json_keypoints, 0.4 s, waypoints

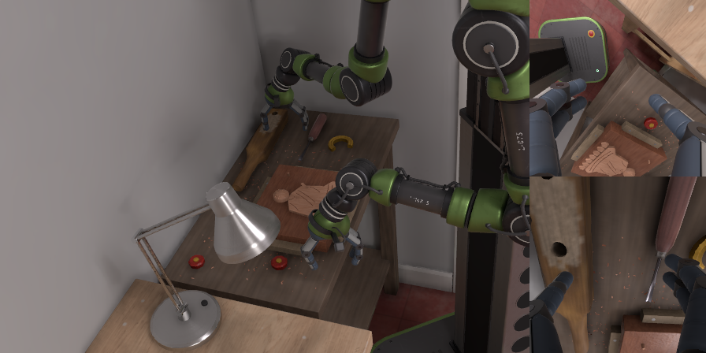R 235 -650 73, -2 2 -100, -88 47 3, 109, tips 0 -64 145, 12 63 147, -12 63 146. L 336 27 160, -1 -1 -100, 99 -17 -1, 75, tips 0 47 145, 12 -45 147, -12 -45 146. Base. Camera 631 1034 1275, -14 -77 -63, -94 30 -16
{"right": {"points": [237.6, -652.6, 192.8, 291.8, -680.9, 70.9, 177.8, -619.7, 74.8], "thumb": [0.0, -63.9, 145.4], "index": [11.5, 62.8, 146.6], "middle": [-11.5, 62.6, 146.4]}, "left": {"points": [336.8, 28.2, 279.8, 382.4, 19.2, 159.4, 289.1, 35.0, 160.1], "thumb": [0.0, 46.7, 145.2], "index": [11.5, -44.9, 146.7], "middle": [-11.5, -45.1, 146.5]}, "base": [0.0, 0.0, 0.000]}

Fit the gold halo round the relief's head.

{"right": {"points": [92.9, -557.9, 206.4, 155.3, -569.5, 85.6, 27.6, -545.1, 87.3], "thumb": [0.0, -64.5, 145.2], "index": [11.5, 62.9, 146.0], "middle": [-11.5, 62.6, 146.1]}, "left": {"points": [336.5, 28.5, 280.0, 382.0, 19.5, 159.6, 288.9, 35.3, 160.3], "thumb": [0.0, 46.4, 145.2], "index": [11.5, -45.0, 146.6], "middle": [-11.5, -45.6, 145.8]}, "base": [0.1, 0.0, 0.000]}
